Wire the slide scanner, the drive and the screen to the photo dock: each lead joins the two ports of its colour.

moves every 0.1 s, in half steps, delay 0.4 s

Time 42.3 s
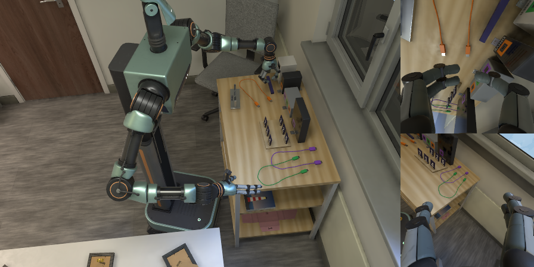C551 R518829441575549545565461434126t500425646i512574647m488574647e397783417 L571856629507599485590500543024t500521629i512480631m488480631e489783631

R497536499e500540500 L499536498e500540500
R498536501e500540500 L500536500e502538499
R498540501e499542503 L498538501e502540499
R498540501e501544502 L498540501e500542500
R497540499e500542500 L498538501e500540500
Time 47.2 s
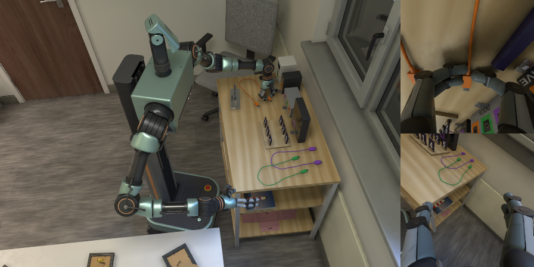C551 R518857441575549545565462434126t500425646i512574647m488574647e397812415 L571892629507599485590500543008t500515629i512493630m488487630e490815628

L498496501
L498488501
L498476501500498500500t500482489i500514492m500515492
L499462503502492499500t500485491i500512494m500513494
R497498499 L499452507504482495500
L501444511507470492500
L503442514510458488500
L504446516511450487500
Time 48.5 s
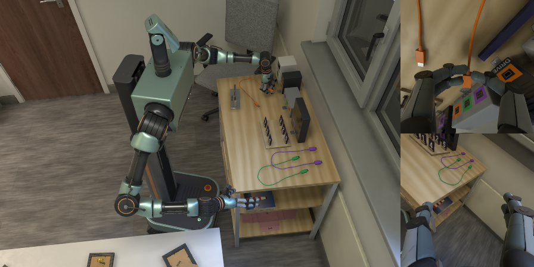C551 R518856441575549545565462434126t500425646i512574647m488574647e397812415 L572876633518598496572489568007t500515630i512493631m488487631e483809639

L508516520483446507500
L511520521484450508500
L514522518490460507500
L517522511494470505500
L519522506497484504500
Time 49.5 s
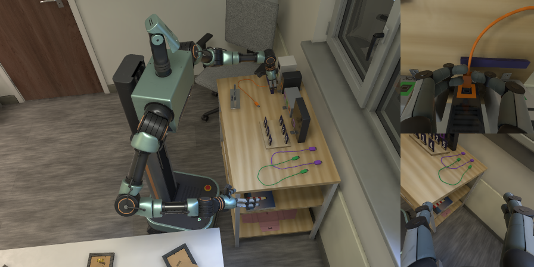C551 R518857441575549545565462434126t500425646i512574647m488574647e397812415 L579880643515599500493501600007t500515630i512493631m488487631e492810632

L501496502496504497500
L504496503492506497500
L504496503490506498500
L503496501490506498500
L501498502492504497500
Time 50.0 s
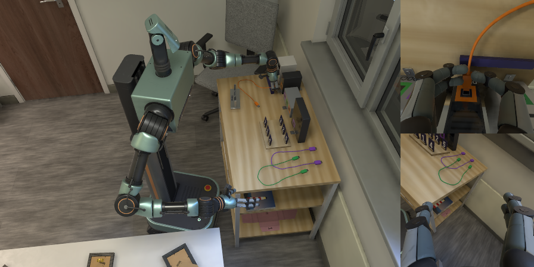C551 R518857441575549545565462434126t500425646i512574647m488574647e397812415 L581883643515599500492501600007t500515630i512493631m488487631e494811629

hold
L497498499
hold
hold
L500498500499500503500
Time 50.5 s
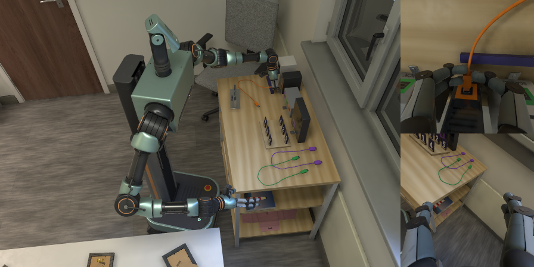C551 R518857441574549545565462434126t500425646i512574647m488574647e397812415 L582882643517598492497509600007t500515630i512493631m488487631e496809630

L502498499498500505500
L505498497497500504500
L508498498
L512496501
L513496500t500483489i500513492m500514492
L518496500t500482488i500515491m500516491
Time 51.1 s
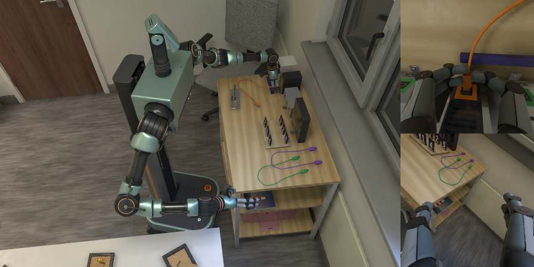C551 R518857441575549545565462434126t500425646i512574647m488574647e397812415 L582882643515598491497510599007t500515630i512493631m488487631e498809629

L522498500t500480486i500516489m500518489
L527496500t500479485i500517489m500519489
L531496499
L534494500
L537494501
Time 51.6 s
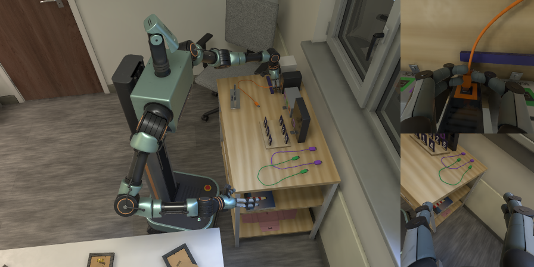C551 R518856441575549545565461434126t500425646i512574647m488574647e397812415 L583883643514599490497511599007t500515630i512494631m488487631e502808627

L538494500
hold
hold
L529494499
L517492498
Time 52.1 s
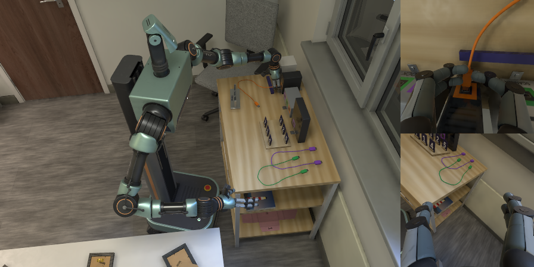C551 R517856441575549545565461434126t500425646i512574647m488574647e397812415 L584883644512599490497511599008t500515630i512494631m488486631e505806624

L508494498
L498494496
L491494496
L485494497
L484496499t500479486i500516490m500517490
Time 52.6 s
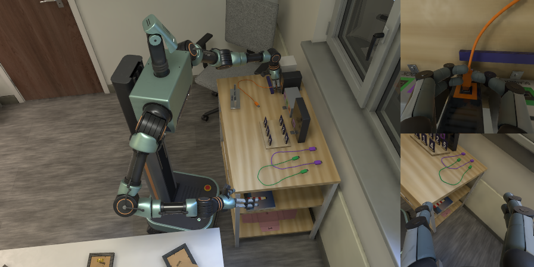C551 R518856441575549545565461434126t500425646i512574647m488574647e397812415 L584883644514599490498510599008t500515630i512494631m488487631e503808626

Lt500483489i500514492m500514492
Li500513492
L497498499
hold
hold
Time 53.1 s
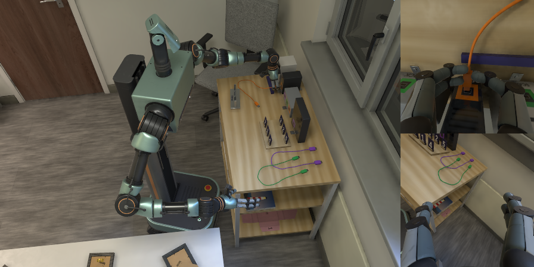C551 R519857441575549545565462434126t500425646i512574647m488574647e397812415 L582882643515598490497510599007t500515630i512493631m488488631e498809629

L500496500501502497500
L502496499503504494500
L506498499502502495500
L509498500
L513498500
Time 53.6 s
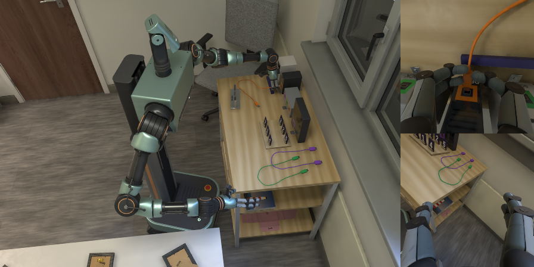C551 R518857441574549545565462434126t500425646i512574647m488574647e397812415 L581882643515598490497510599007t500515630i512494631m488488631e497809630

L513498500
L513498500
L519496501t500481488i500514491m500515491
L523496501501500497500t500480486i500516489m500517490
L530494500t500478484i500517488m500519489
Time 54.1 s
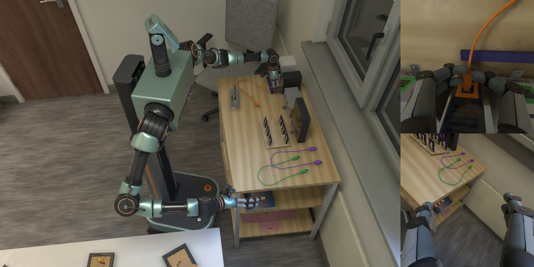C551 R518857441575549545565462434126t500425646i512574647m488574647e397812415 L584883643517598491499510600007t500515630i512494631m488488631e498809629

L534494500
L538492500
L538492500
L538490500
hold
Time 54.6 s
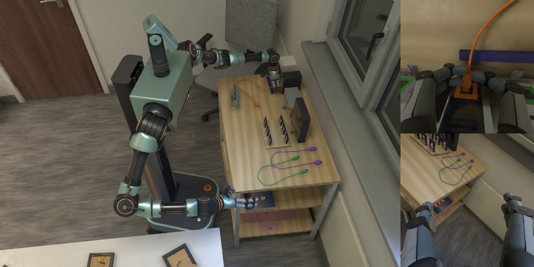C551 R517856441575549545565461434126t500425646i512574647m488574647e397812415 L584883644516598491499510600007t500515630i512494631m488487631e501808626

hold
L530490500
L518488500
L508490498
L501490497
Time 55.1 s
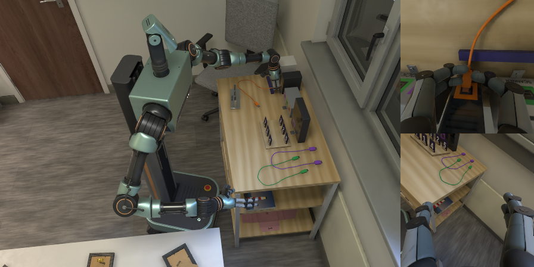C551 R517856441575549545565461434126t500425646i512574647m488574647e397812415 L584883644516598491500509600007t500514630i512493631m488486631e503808625

L491492496
L485492497
L486496498t500480486i500517489m500517490
L491496500t500483489i500514491m500515492
Lt500484489m500514492
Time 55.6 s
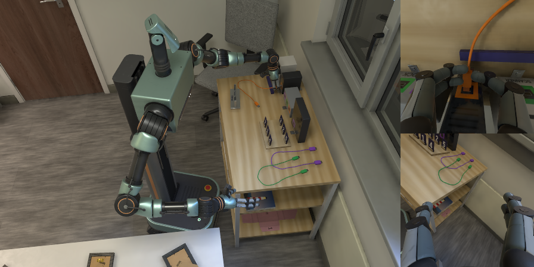C551 R518856441575549545565462434126t500425646i512574647m488574647e397812415 L584883643518598491500509600007t500514630i512493631m488487631e498809628

L497498499
hold
L499498498503496505500
L500498500506494511500
L502500499506492512500
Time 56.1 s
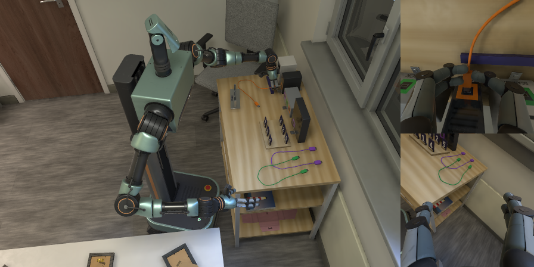C551 R518857441575549545565462434126t500425646i512574647m488574647e397812415 L582882643518598491499509600007t500515630i512493631m488488631e495809631

L502500499507492510500
L499498498505496506500
hold
hold
hold
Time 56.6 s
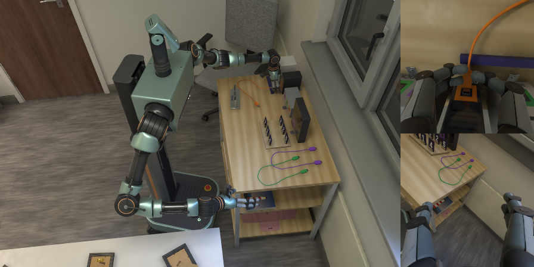C551 R518857441575549545565462434126t500425646i512574647m488574647e397812415 L582883643511599495494505600007t500515630i512493631m488488631e499809627

hold
hold
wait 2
L500498500496500500500
L503500501493500499500
L507500501
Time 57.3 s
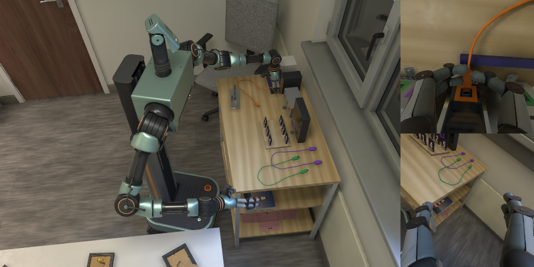C551 R518857441574549545565462434126t500425646i512574647m488574647e397812415 L582883643509600497493504600007t500515630i512493631m488488631e501809626

L511498499
L511498499
L513496500
L514496502t500483489m500515492
L519496501t500481487i500516490m500516491
L522496502t500479485i500517488m500518489
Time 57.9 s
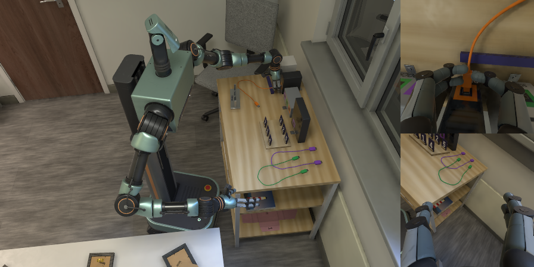C551 R518857441575549545565462434126t500425646i512574647m488574647e397812415 L584883643509599494493507600007t500515630i512493631m488488631e504808625

L526496502i500518488m500519489
L528496501
L532494501
L533494503
hold
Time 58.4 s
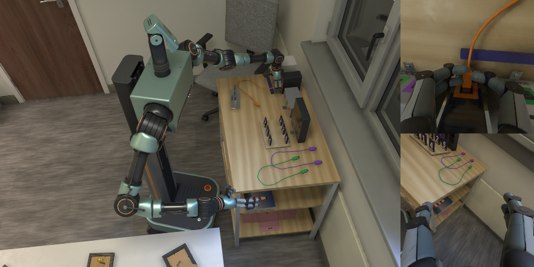C551 R518856441575549545565461434126t500425646i512574647m488574647e397812415 L585883643508599494492507599007t500514630i512493632m488487631e508806622

L532496501500500496500
hold
L533494503t500476482i500520486m500521487
L540494504t500475480i500522484m500522486
L544494502t500474479m500523485
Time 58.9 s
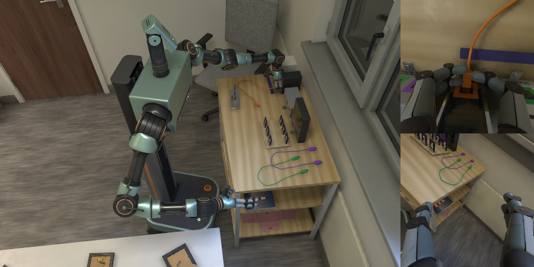C551 R517856440575549545565461434126t500425646i512574647m488574647e397812415 L585883643507600494493506600007t500514630i512493632m488487631e511804620

L546494501
hold
hold
L536494504
L526494502
L514494502
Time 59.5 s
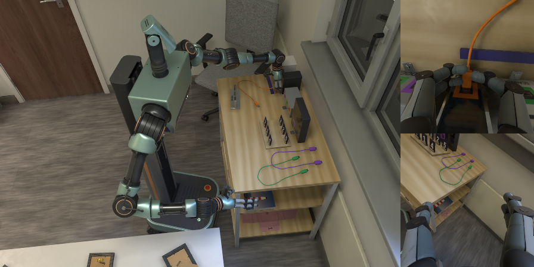C551 R517856440575549545565461434126t500425646i512574647m488574647e397812416 L585883643507600494493506600007t500514630i512493632m488487631e514802618

L504494500
L496496497
L487496498
L478496498
L471498497
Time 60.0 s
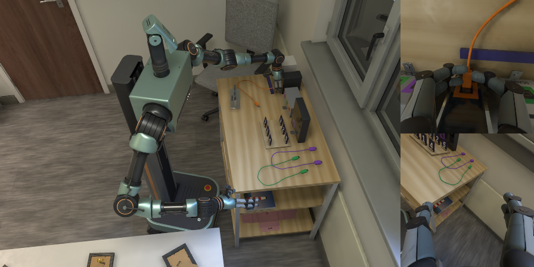C551 R518856441575549545565461434126t500425646i512574647m488574647e397812416 L585883643508599494493506600007t500514630i512493631m488487631e509806621

L476496497
Lt500476481i500521486m500521487
Lt500479484i500518488m500519489
Lt500479486m500518490
Lt500479485
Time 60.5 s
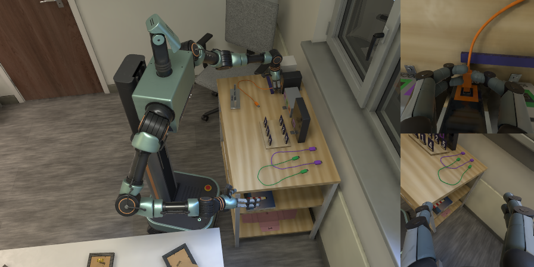C551 R519857441574549545565462434126t500425646i512574647m488574647e397812415 L582883643509599494493507600007t500514630i512493631m488488631e501809626

hold
hold
L500498500500502500500
L504498500
L511498499500502500500
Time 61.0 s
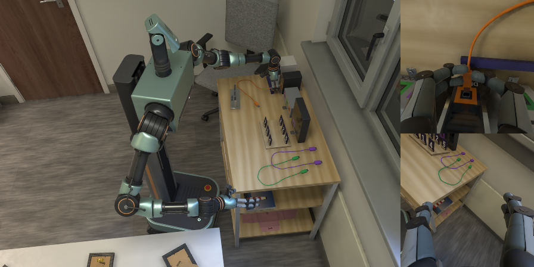C551 R518857441574549545565462434126t500425646i512574647m488574647e397812415 L581883643509599494493507600007t500514631i512493632m488488631e500809627

L513498500
L514498502
L513498502
L513496500
L518496500t500477483i500519487m500520488
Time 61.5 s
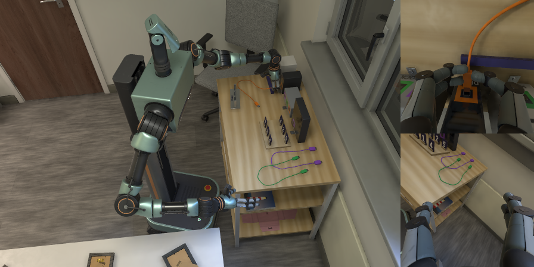C551 R518857441575549545565462434126t500425646i512574647m488574647e397812415 L582883643509599494494507600007t500514630i512493632m488488631e502809626

L521496501t500475481i500521485m500522486
L526496502t500473478i500523482m500523484
L530494502
L535494502
L540496504
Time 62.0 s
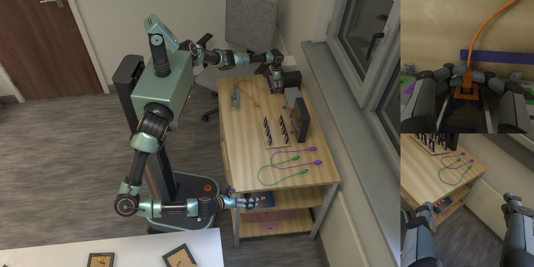C551 R518856441575549545565461434126t500425646i512574647m488574647e397812415 L585883643508599494494507600007t500514630i512493632m488488631e507806622

L547494503
L551494503
L555492501
L513514504499500503500e496502502 B500500500
Le484520508
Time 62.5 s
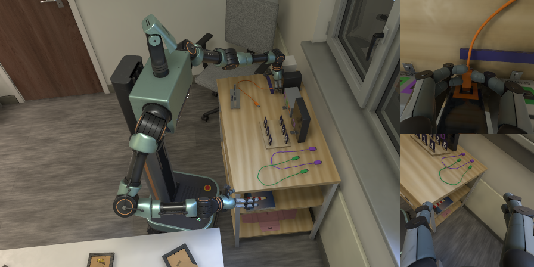C551 R517856440575549545565461434126t500425646i512574647m488574647e397812415 L585884643506600494494507600007t500514630i512493632m488487631e513802619

hold
hold
hold
hold
L513510502
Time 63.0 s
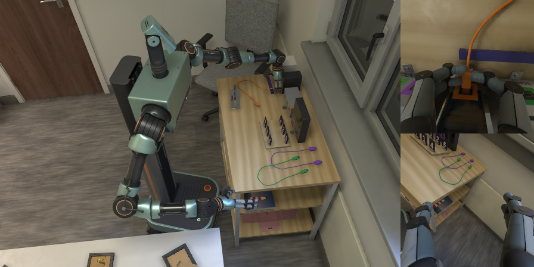C551 R517856440575549545565461434126t500425646i512574647m488574647e397813416 L585884644505600494495507600007t500513630i512492632m488486630e516799617

hold
L510508502
L508506503
L505506502
hold
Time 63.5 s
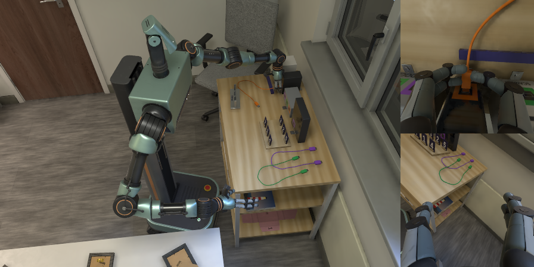C551 R517856440575549545565461434126t500425646i512574647m488574647e397812416 L585884644505600493495507600007t500513630i512492631m488486630e515800618

L503504501
hold
L500502500
L503502501
L510504502
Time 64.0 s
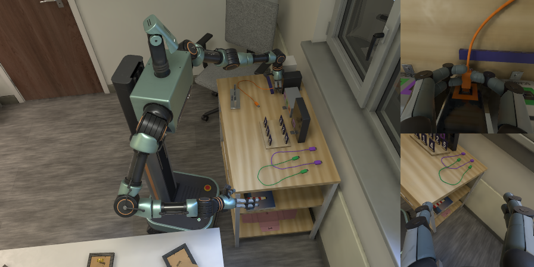C551 R518856441575549545565462434126t500425646i512574647m488574647e397812415 L585884644505600494495507600007t500513630i512492631m488486630e512803619

L514502502
hold
hold
L521502505
L524502503
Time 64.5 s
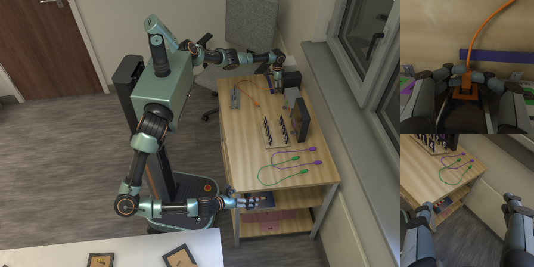C551 R518856441575549545565462434126t500425646i512574647m488574647e397812415 L585884644504600493494507600007t500513630i512492632m488486631e513803619

hold
hold
hold
hold
L526502502e514476493
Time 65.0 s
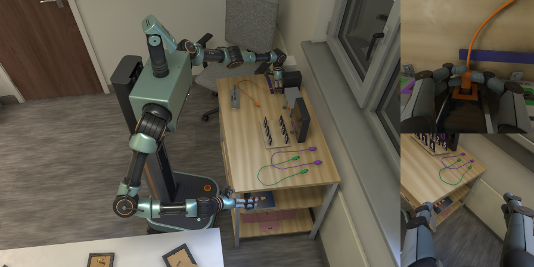C551 R517856440575549545565461434126t500425646i512574647m488574647e397812415 L585884644504600493494507600007t500513630i512492632m488486631e518797616

Le518472491
hold
hold
hold
hold
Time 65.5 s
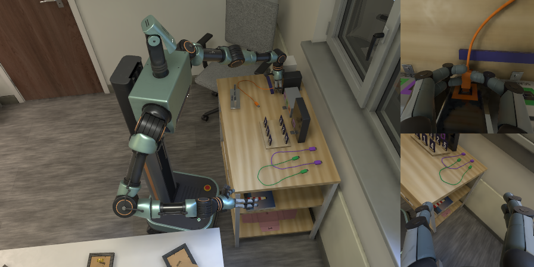C551 R517856440575549545565461434126t500425646i512574647m488574647e397812415 L585884644503600493494507600007t500513630i512492632m488486630e520795616

L528500501
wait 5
L522502507500498496500e472532512
L511500503e441566526
L498500501e437558531
L487502498
L477502499
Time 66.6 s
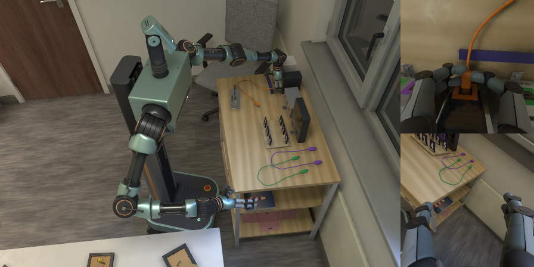C551 R517856440575549545565461434126t500425646i512574647m488574647e397812415 L585884644503600493495507600007t500513630i512492632m488486630e521793615

L467502497
L466504495
L484496499i500523483m500524485
Lt500477482i500521486m500521488
Lt500480485i500518488m500519490
